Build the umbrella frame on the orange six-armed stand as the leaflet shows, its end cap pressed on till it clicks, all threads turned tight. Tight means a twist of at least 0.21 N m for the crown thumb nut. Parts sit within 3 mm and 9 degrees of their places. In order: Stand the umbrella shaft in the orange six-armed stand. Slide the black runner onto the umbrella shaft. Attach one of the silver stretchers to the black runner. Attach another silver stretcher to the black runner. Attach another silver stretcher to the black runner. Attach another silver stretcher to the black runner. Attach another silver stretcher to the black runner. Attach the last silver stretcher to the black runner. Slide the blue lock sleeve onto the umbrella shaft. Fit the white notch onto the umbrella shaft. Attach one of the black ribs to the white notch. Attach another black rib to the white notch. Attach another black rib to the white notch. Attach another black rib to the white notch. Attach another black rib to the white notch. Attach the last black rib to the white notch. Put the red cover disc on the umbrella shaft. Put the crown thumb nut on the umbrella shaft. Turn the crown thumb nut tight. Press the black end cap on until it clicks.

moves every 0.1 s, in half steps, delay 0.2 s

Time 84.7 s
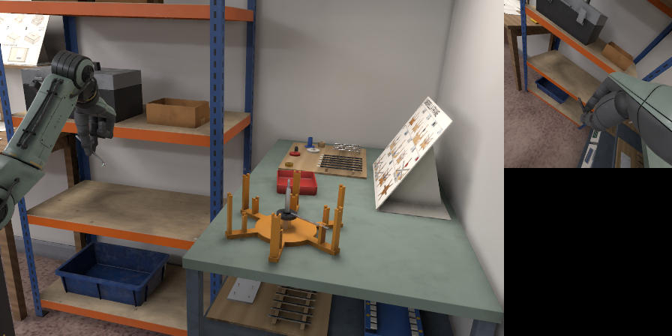C519 R396579517488599505516497599000t520546648i522566650m508554576r487551567e369585434

B468503430
B470503433
B472503439
B474503446
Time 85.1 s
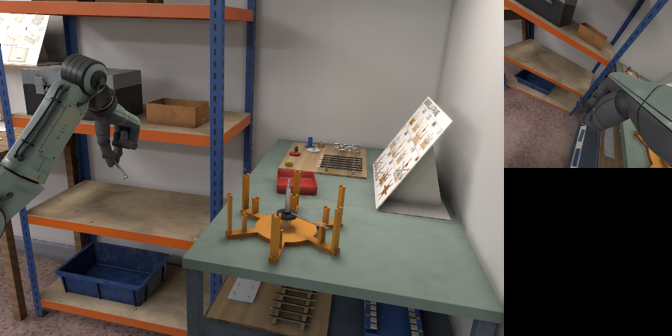C519 R420579492490599508538496592000t520546648i522566650m508554576r487551567e375585415

B477502452
B480502460
B484502468
B488502477
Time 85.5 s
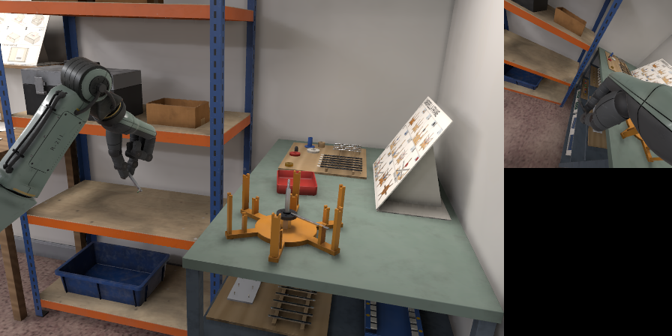C519 R431579475491599509550496586000t520546648i522566650m508554576r487551567e376585406

R498500504 B492502487
B497502495
B500502498
B500502495
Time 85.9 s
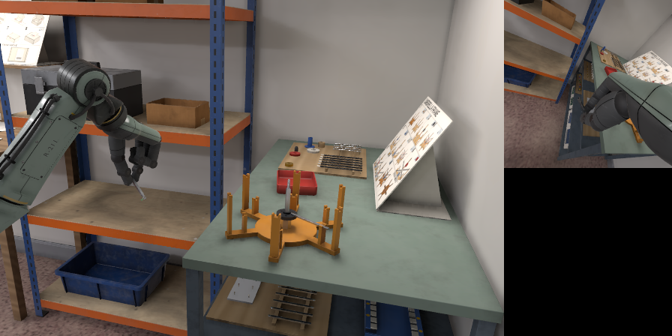C519 R435579467492599510556496583000t520546648i522566650m508554576r487551567e376585400

B500502489
B500502484
B500502478
B500502474
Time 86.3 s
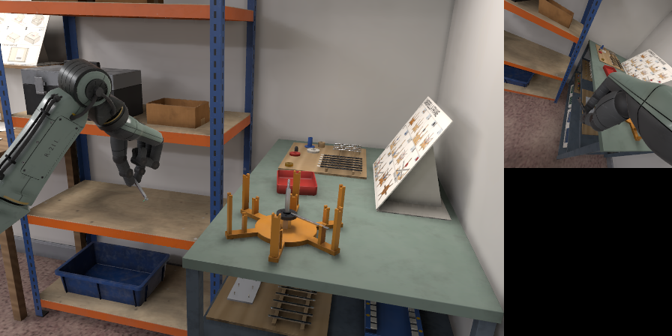C519 R438579465492599510558496581000t520546648i522566650m508554576r487551567e377585400

B500502469
R502500500 B500502465
B500502461
R500500498 B500502456
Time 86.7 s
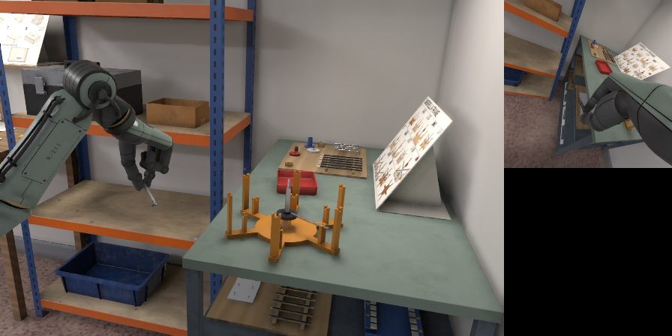C519 R445579457493599511566497575000t520546648i522566650m508554576r487551567e379585399

B501502452
B501502449
B500502445
B500502443
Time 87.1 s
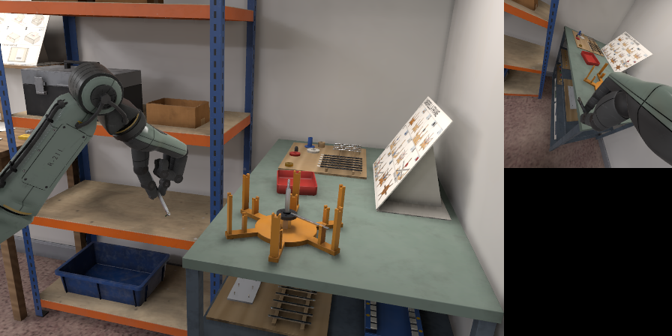C519 R455579447494599512575496567000t520546648i522566650m508554576r487551567e380585397

B501502441
B501502438
B500502435
B500502434
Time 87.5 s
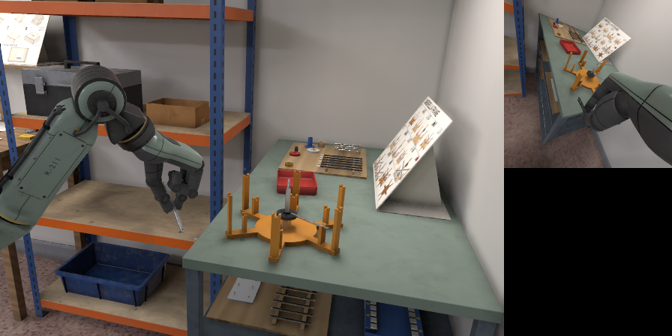C519 R465579429497599512585496552000t520546648i522566650m508554576r487551567e383585394

R500500498 B500502433
B501502431
B501502431
B501502431
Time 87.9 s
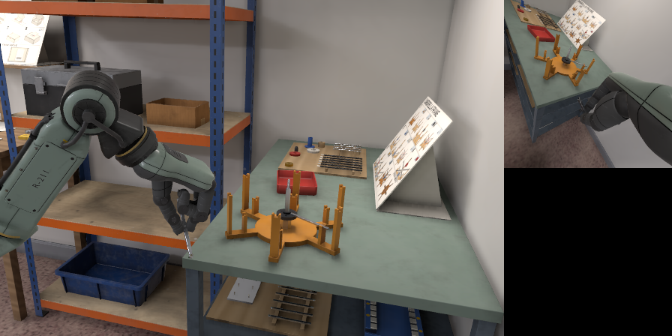C519 R474580404500599513595496531000t520546648i522566650m508554576r487551567e387585389

B500502431
B500502431
B501502433
B502502435
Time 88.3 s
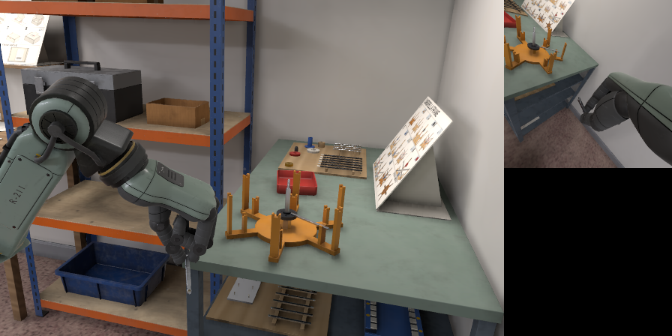C519 R477580383502599513599497512000t520546648i522566650m508554576r487551567e388585385

B501502435
B501502436
B502502441
B503502443
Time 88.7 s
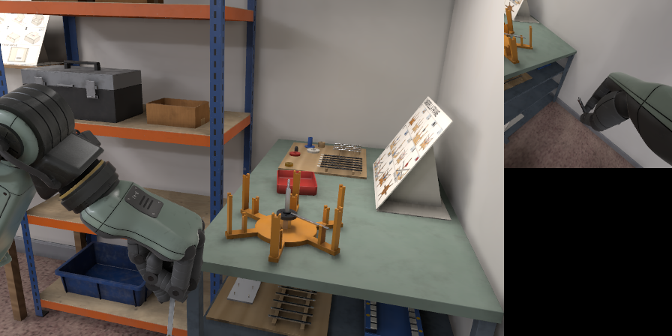C519 R476580360504599512600497491000t520546648i522566650m508554576r487551567e388585380

B502502444
B502503447
B502503452
B502503456
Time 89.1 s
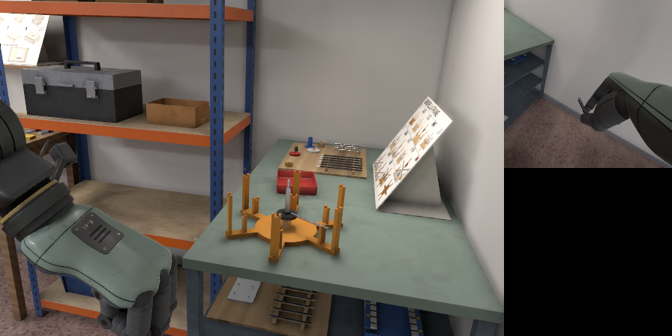C519 R470580339507599511596497473000t520546648i522566650m508554576r487551567e388585375

B502503460
B502503464
B501503468
R500500502 B501503473
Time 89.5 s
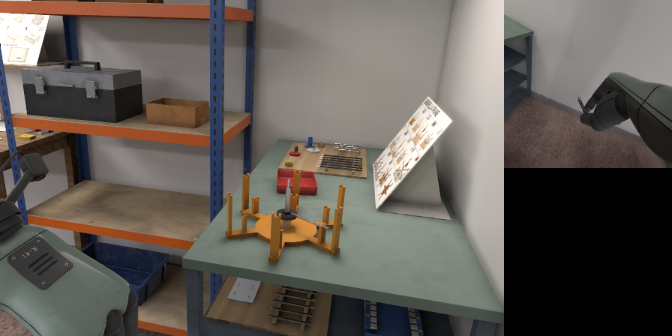C519 R465580327508599510592496462000t520546648i522566650m508554576r487551567e388585373

B501503479
B501503483
B501503488
B501503493
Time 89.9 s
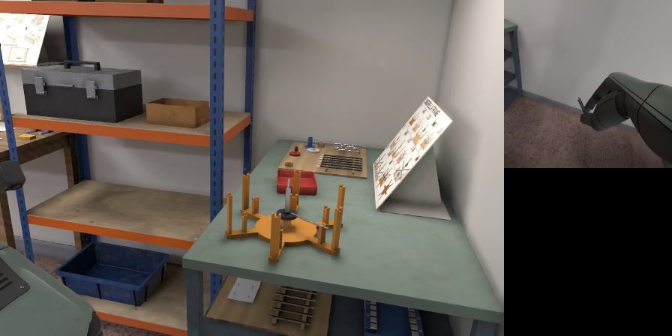C519 R460580319509599509589496454000t520546648i522566650m508554576r487551567e387585371

hold
hold
Rt501512496
hold
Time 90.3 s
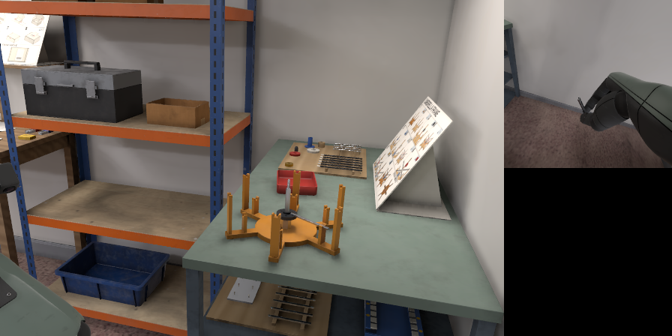C519 R460580318509599509588496453000t520546648i522566650m508554576r487551567e387585370

hold
R512500500498490500500 B500500500
R528498505496480498500
R546500511494468498500
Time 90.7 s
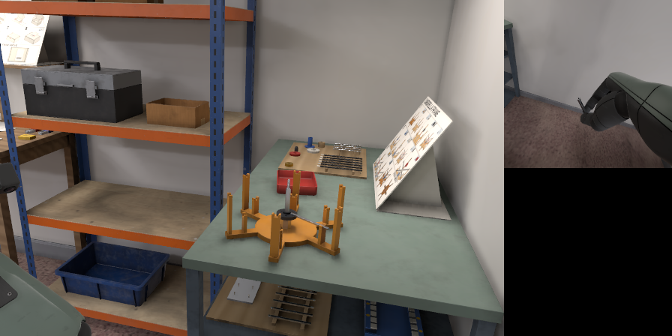C519 R461580318509599509590496456000t519546648i522566650m508554576r487551567e388585369

R559502520490460498500
R571500532488456496500
R579498544488452496500
R580494557486450496500
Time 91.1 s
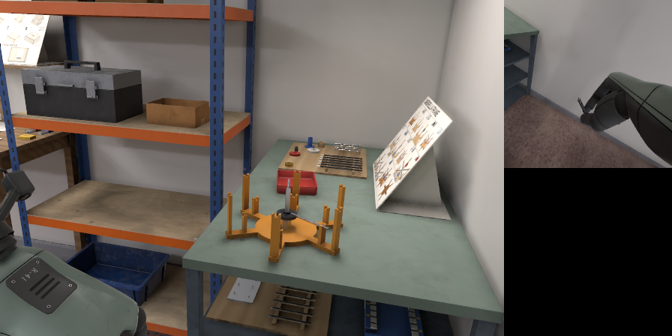C519 R473580322508600504598493483000t519546648i522566650m508554576r487551567e394584364

R580490565486452494500
R580488575486452492500
R575486582486452490500
R571484590486452490500
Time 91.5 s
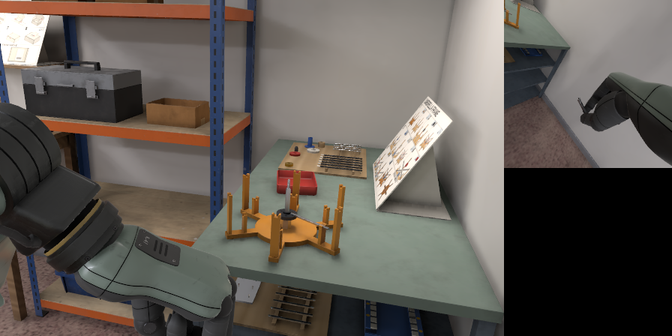C519 R491578336511599496597490522000t519546648i522566650m508554576r487551567e404582361

R567482594488452490500
R561482598490452488500
R555482600490452486500
R549482602490452486500
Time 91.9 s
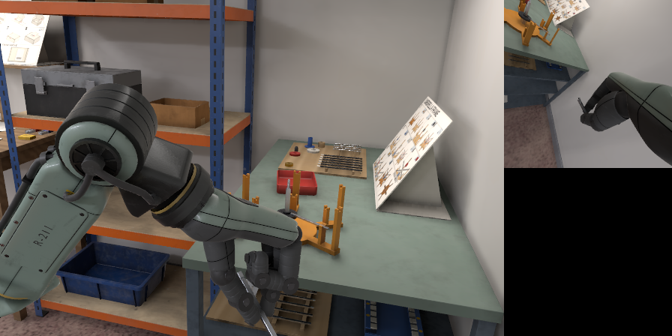C519 R505575353519598492584489552000t519546648i522566650m508554576r487551567e412580361

R543480601492452488500
R537482599492452488500
R533484599494450486500
R527486597496450486500
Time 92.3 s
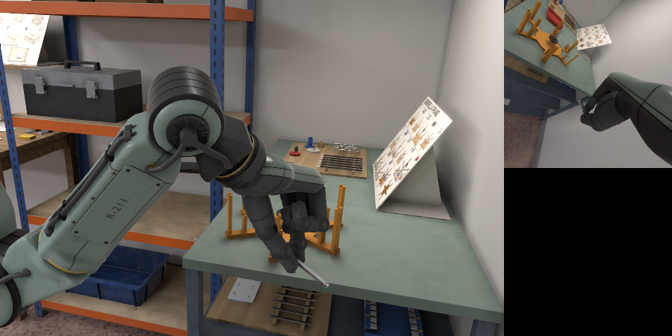C519 R518570378532595493555488583000t519546648i522566650m508554576r487551567e425576366

R521488595498450486500
R517490593500450486500
R515492589500452488500
R511494586500452488500
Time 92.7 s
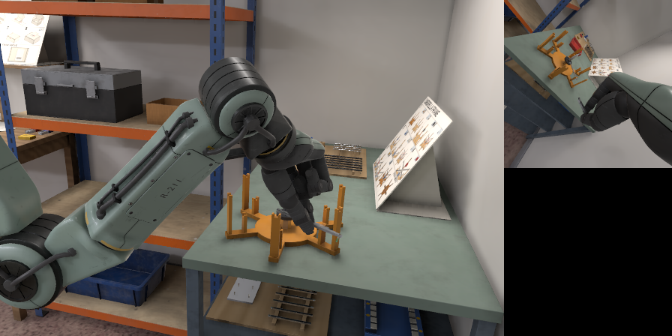C519 R523568397541591502523487596000t519546648i522566650m508554576r487551567e431574369

R505496584502450488500
R502498580504450488500
R500502576504450490500
R498506574504450492500
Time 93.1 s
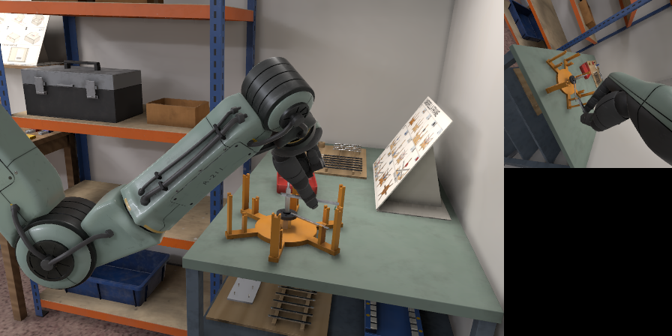C519 R526566417545587519485487598000t519546648i522566650m508554576r487551567e439569374

R498510572504450492500
R494514570506450492500
R492516568506450494500
R490522562506450494500t503512496
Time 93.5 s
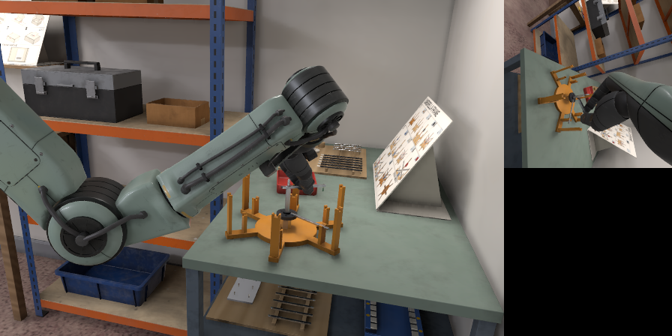C519 R525569436539583540444487582000t519546648i522566650m508554576r487551567e448562381

R490530560506452494500
R488540558506454496500
R486546552504454498500
R487554544504460498500
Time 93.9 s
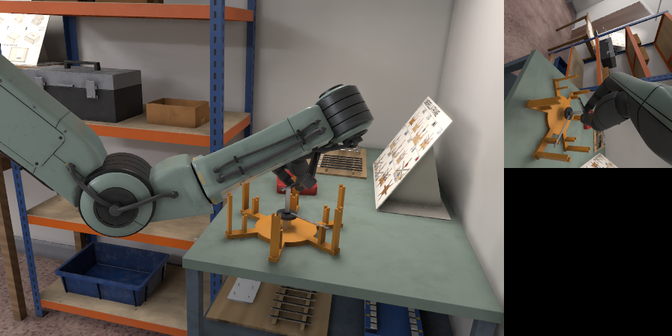C519 R523574449526580554420486558000t520546648i522566650m508554576r487551567e454556386

R489560534504468498500
R491562522502478498500
R494558514500486498500
R496550506
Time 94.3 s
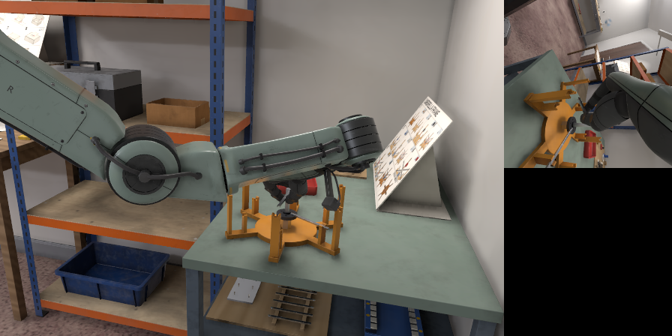C519 R519587459510578562406486532000t520546648i522566650m508554576r487551567e461547394

R498540502500498500500
R500524500
hold
hold
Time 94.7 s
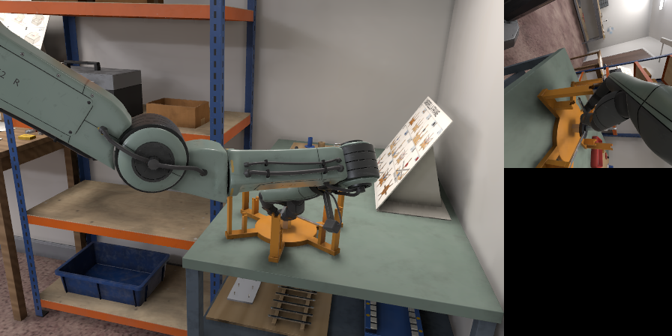C519 R518597460506577563405486527000t520546648i522566650m508554576r487551567e464543396

hold
hold
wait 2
R502504498498502498500
R504508496
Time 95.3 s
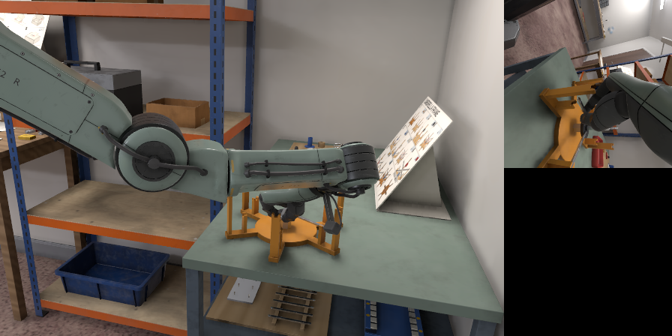C519 R519597460507577563405486527000t520546648i522566650m508554576r487551567e464543396

R502506496
R502504498
hold
R500504500
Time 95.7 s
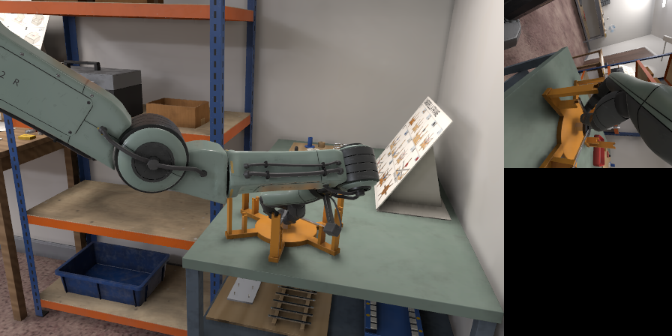C519 R519599459508578562405487528000t520546648i522566650m508554576r487551567e464543396

R500504500
R500504500
hold
hold
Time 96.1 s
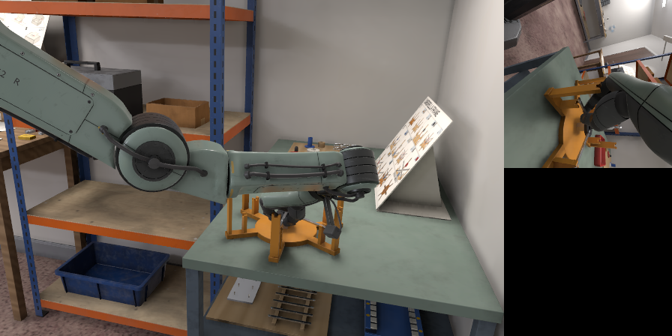C519 R519600459508578562405487528000t520546648i522566650m508554576r487551567e464543396

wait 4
R500504500
R500506500
R500506500
R500506500
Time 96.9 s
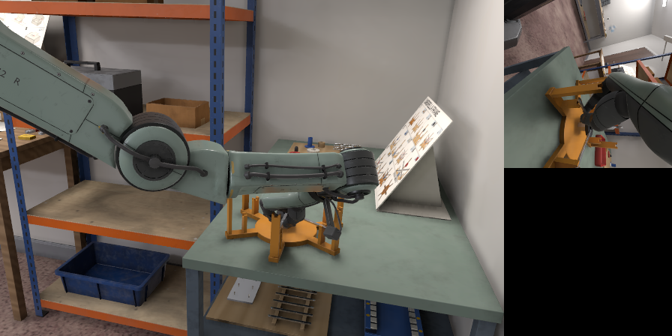C519 R519601459508578562405487528000t520546648i522566650m508554576r487551567e464543396

hold
hold
hold
Rt501506498i501493498
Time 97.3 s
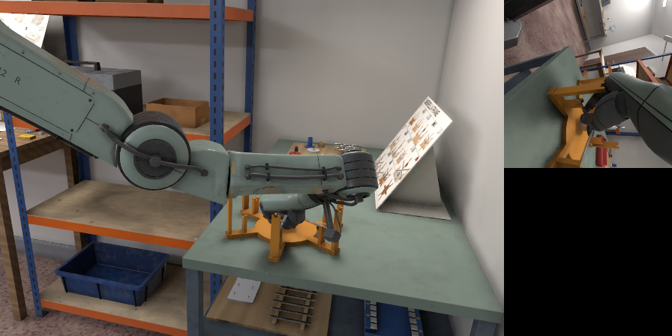C519 R519601460508578562405487528000t520546648i522566650m508554576r487551567e464543396

Rt499500500i500499500
Rt500499500i500501500
hold
Rt501499500i500501500
hold
Rt500497500i499503500
Ri499503499
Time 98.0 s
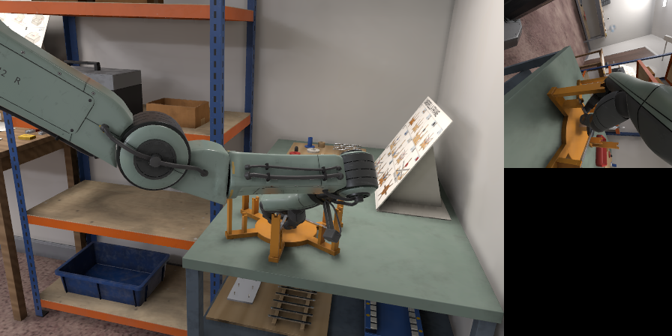C519 R519601460508578562405487528000t520544649i522568651m508554576r487551567e464543396

Rm500500501r500500501
Rm500501504r500498506
Rm500499508r500497508
Rm500496507r500497508
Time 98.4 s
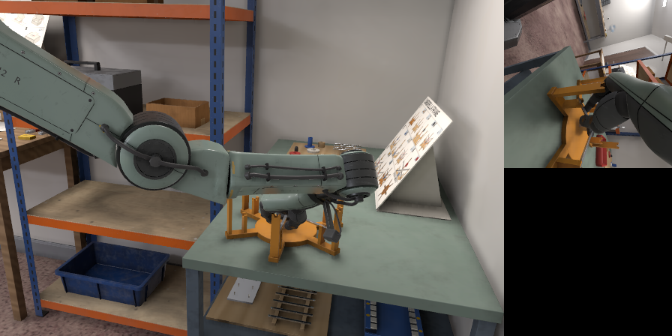C519 R519601460508578562405487528003t520541649i521571650m508554578r487551569e464543396

Rm500499507r500499506
Rt500499500m500499504r500500504
hold
R500486498t500502500i500498500m500500503r500500502
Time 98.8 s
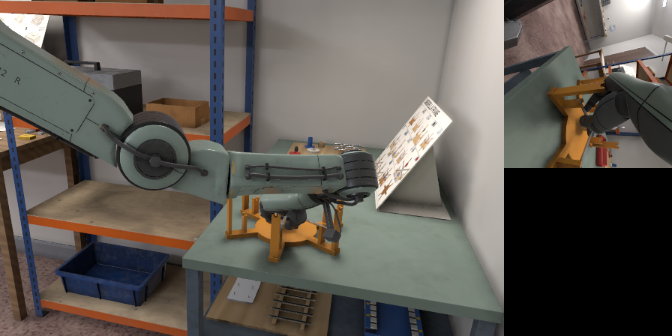C519 R519601460508578562405487528002t520541649i521572650m508552586r487548578e464543396

R500464498t500504499r500500501
R504446494500504500500t501513496i502489496m500501499r500500498
R510436486498512502500t500501500i500499500m500501501r500501500
R521438473496524506500t500504499i500496499m500500499r500500499
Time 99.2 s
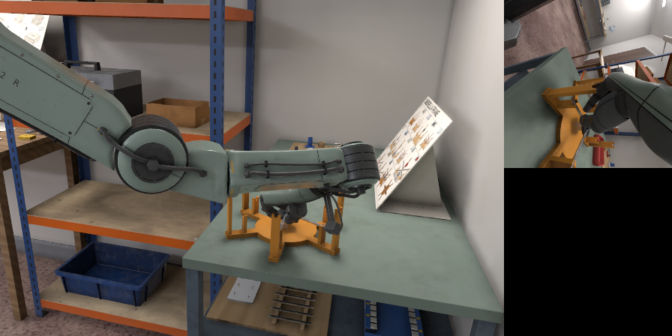C519 R519596459508578562405487529000t520544648i522570650m508552589r487548580e463544396

R531446455492536508500t500504499i500496499m500500496r500500496
R536452439492544510500t499496501i499503501m500500501r500500501
R534458429494546512500t500502499i500498499m500500501r500500501
R530462421494548514500t499495502i499504502m499500503r500500503
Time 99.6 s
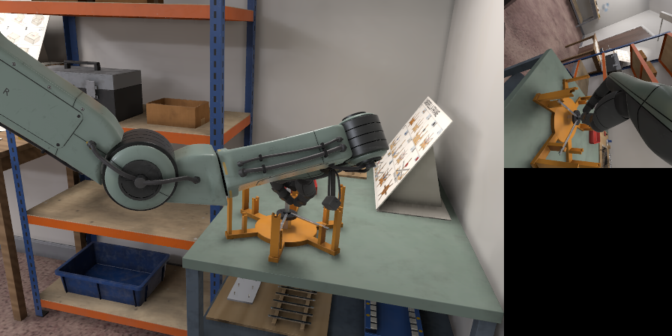C519 R526582449520582554417485553000t520548647i522565649m508553586r487548577e460550389

R527464415494548516500t500501500i500501500
R525466409495548518500t501506498i501495498m500500498r500500498
R521464403495546518500t500498501i500502501m500500501r500500501
R515464398497546518500m500500501r500500501
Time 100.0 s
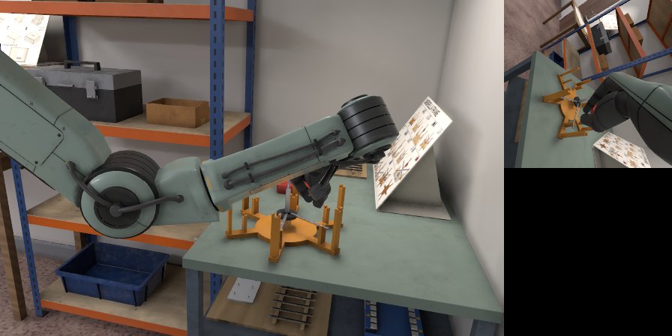C519 R532574430527587541444480580000t520548647i522566649m508553589r487548579e457555378

R511462394499546520500
R509458388499546520500t500498500
R506456386499544520500
R504458386501544520500
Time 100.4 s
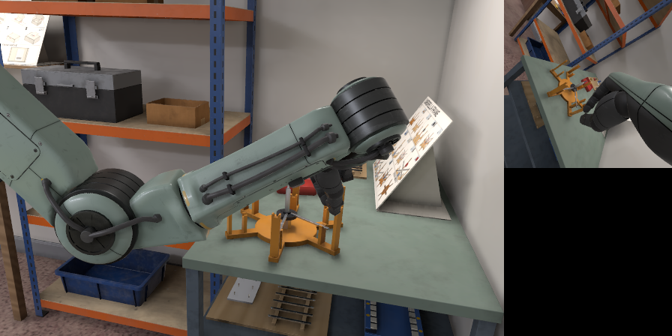C519 R535565405526592530479475595000t519544649i522570651m508553590r487548580e454557367

R502456384503544520500
R501456390503540520500
R501460400503536518500
R501466414504532514500
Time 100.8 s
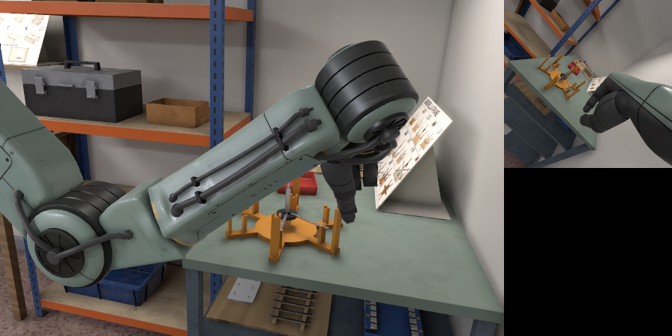C519 R534556379521595525516472595000t519543648i522570651m508553590r487548580e453556354

R500474428504528512500
R502482446504522510500
R503492462502516508500
R503498478500510504500
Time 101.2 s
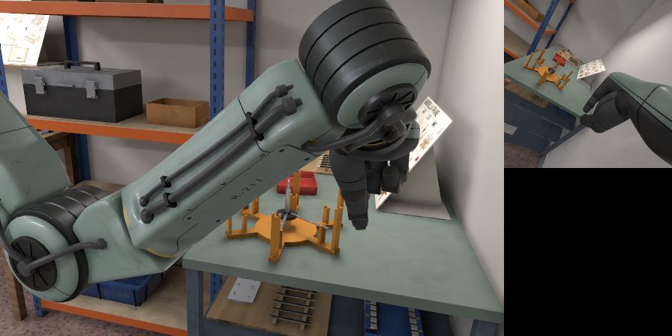C519 R534550364517595524537471588000t519543648i522570651m508553590r487548580e453554347

R500500492
hold
hold
hold
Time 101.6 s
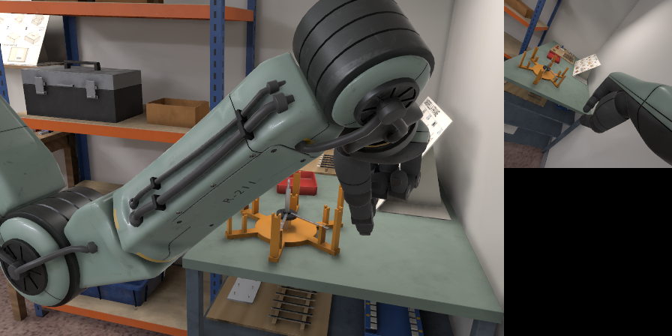C519 R534549360516596524543471586000t519543648i522570651m508553590r487548580e453553345

B500500498
B500500492
B500500483
B500500474
R500498496 B500500465
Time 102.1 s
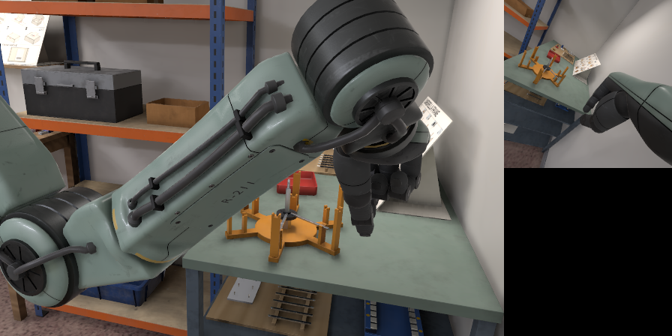C519 R534549359516596524544472585000t519543648i522570651m508553590r487548580e452553344

B500500458
R498500498 B500500452
R498500498500502500500 B500500447
B500500442
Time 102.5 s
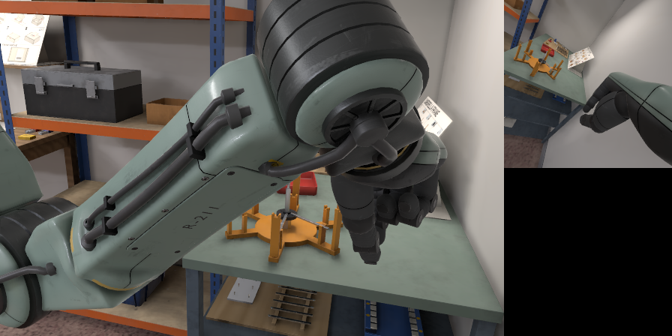C519 R531549338519596521554472580000t519543648i522570651m508553590r487548580e447553332

B500500439
B500500436
B500500435
B500500436
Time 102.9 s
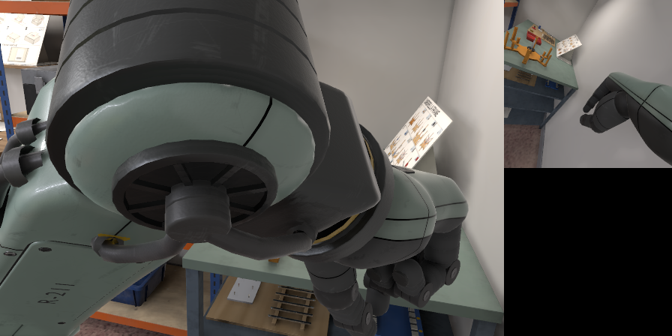C519 R520549308523596517568472568000t519543648i522570651m508553590r487548580e436553317

B500500438
B500500441
B500500445
B500500450
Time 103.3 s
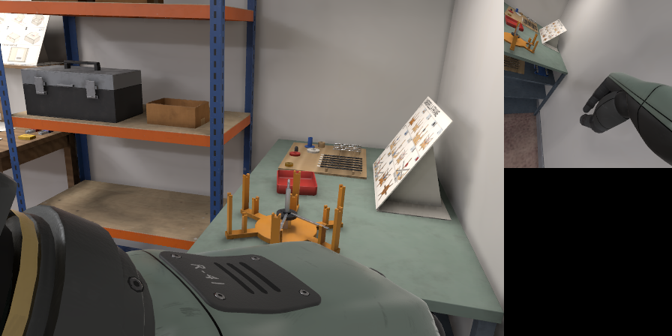C519 R503549279526596513580472553000t519543648i522570651m508553590r487548580e423553305

B500500456
B500500463
R502500502 B500500472
B500500480
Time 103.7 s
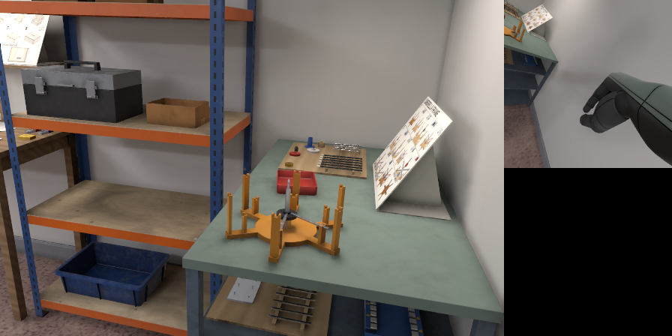C519 R489549261527596509586471542000t519543648i522570651m508553590r487548580e414553299

B500500488
R502500502 B499500495
B495500494
B487500486
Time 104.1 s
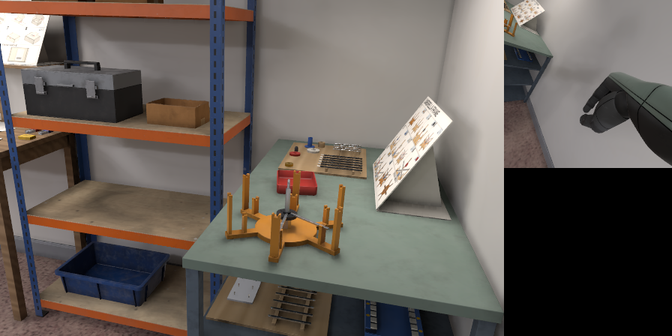C519 R481549253528596507589471536000t519543648i522570651m508553590r487548580e409553296

R498498502500498500500 B479501477
R494496504 B471501469
R494496502 B464501463
R496498502500502500500 B459502456
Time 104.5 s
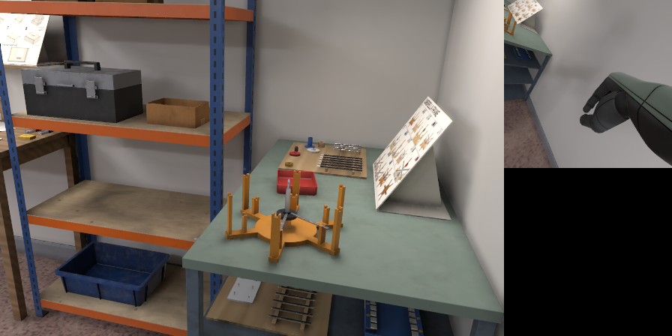C519 R473550253527596506590472533000t519543648i522570651m508553590r487548580e403553298

B454502449
B449503445
B445503441
R498498502 B443503439
